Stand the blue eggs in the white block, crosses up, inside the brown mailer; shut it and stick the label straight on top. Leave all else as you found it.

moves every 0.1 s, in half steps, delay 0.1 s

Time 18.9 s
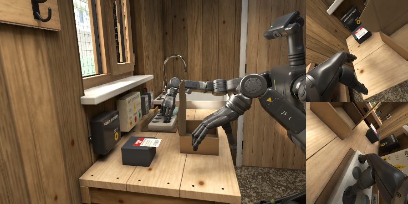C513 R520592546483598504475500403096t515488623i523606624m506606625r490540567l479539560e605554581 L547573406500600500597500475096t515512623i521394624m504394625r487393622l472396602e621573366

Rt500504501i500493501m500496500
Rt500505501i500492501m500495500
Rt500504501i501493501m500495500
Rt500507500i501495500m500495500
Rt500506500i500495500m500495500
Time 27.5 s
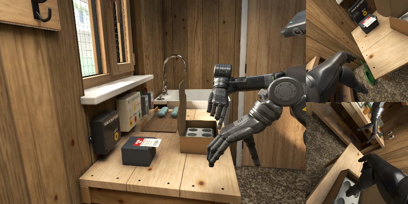C513 R564569449482598503476499403071t515488623i516605624m507543574r490541566l478539559e603546541 L554573378500600500597500476096t515512623i521394624m504394625r487393622l472396602e628573339

B494511500
R501498508
hold
hold
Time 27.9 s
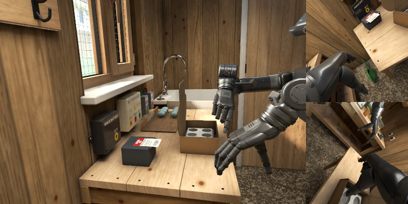C513 R566569442482598503476499403072t515488623i516605624m507543574r490541566l478539559e605546534 L555573371500600500597500476096t515512623i521394624m504394625r487393622l472396602e629573332

hold
hold
hold
hold
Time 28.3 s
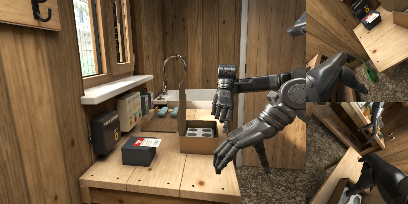C513 R566569442482598503476499403072t515488623i516605624m507543574r490541566l478539559e605546533 L555573371500600500597500476096t515512623i521394624m504394625r487393622l472396602e629573332

hold
hold
hold
R500498547501532486500t499510501i499495501
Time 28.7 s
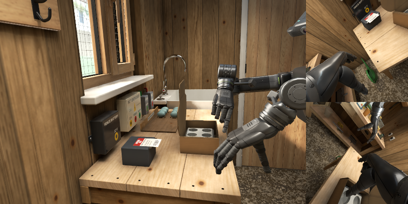C513 R566569443482598503476499403072t515488623i516605624m507543574r490541566l478539559e605546534 L555573372500600500597500476096t515512623i521394624m504394625r487393622l472396602e629573332

R499500595499564473500t499515501i499490501
R497500619497580471500t500515501i500488501
R499502618497582473500t500512500i500487500
R497500615496582475500t500513500i500487500
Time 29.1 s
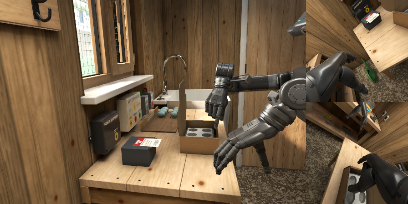C513 R565569458499600506443504418052t515502624i515595625m507543574r490541566l479539559e609546544 L555573372500600500597500476096t515512623i521394624m504394625r487393622l472396602e629573332

R497500615494582479500t500507500i500488500
R497500615493584484500t500506500i500495500e545492567
R497500615492584488500t500501500
R497496615489584494500t500506500i500495500m500500499r500500499l500500499
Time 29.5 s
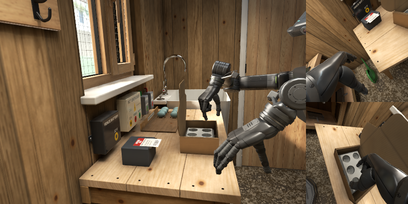C513 R565570483516599496407513466034t515513624i515581625m507543574r490541566l479539559e617545558 L555573372500600500597500476096t515512623i521394624m504394625r487393622l472396602e629573332

R495496615488584498500t500498500i500499500m499500500r500499500l501500500
R494496613488584500500t500504500i500494500m500500499r500500499
R492494610487584504500t500499500i500501500m500500501r500500501l500500501
R488492612486582510500i500501500
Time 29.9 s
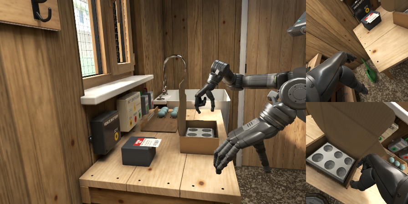C513 R563569507510597478405516525031t515515624i515578625m506543574r490540565l479539559e628546570 L555573372500600500597500476096t515512623i521394624m504394625r487393622l472396602e629573332

R483490613485582514500e543500532
R481488614487580518500e540498528
R476486618486582522500e535502523
R472486619485580528500e529508518
